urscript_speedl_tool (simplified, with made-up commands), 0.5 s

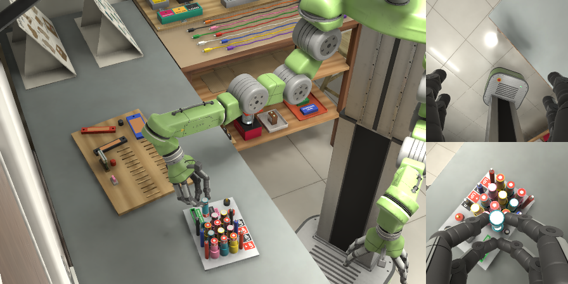R -52 1256 1053, 44 85 -29, -55 0 -83, 15, tips 19 -15 146, 18 15 146, -18 6 143, -18 -6 144. L 419 1255 820, 0 100 0, -93 0 36, 126, tips 18 74 147, 18 -74 147, -18 -74 147, -18 74 147. Base. Camera 1415, -1 70 72, 100 1 0

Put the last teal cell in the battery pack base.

right: speedl(in_tool([-0.056, 0.000, 0.086, 0.00, 0.00, -0.08]), a=5)
right: rq_move(255)
right: set_thumb([0.000, 0.002, 0.000])
right: set_index([0.001, -0.002, -0.001])
right: set_middle([0.000, -0.002, -0.001])
right: set_ring([0.000, 0.003, 0.000])
left: speedl(in_tool([0.001, 0.000, 0.000, 0.00, 0.00, 0.00]), a=5)
left: rq_move(0)
left: set_thumb([0.000, 0.000, 0.000])
left: set_index([0.000, 0.000, 0.000])
left: set_middle([0.000, 0.000, 0.000])
left: set_ring([0.000, 0.000, 0.000])
set_base([0.000, 0.000, 0.000])
